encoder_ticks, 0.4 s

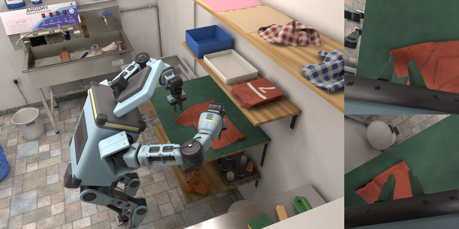R joints 131 34 -94 85 97 -93 -26, 581 -199 971, 3 -1 -100, -97 24 -4, 31. L joints 140 34 -102 109 -77 84 -8, 475 131 963, 4 1 -100, 99 15 4, 30. Torso joints 369. Base. Camera 45 -1214 2092, 21 74 -64, 95 -32 -5
3541,2437,982,3016,3154,990,1756,31,3640,2433,888,3290,1173,3004,1954,30,369,0,0,2048

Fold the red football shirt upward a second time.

3519,2444,981,3040,3133,1011,1671,28,3645,2402,861,3312,1165,2971,2169,27,369,0,0,2048
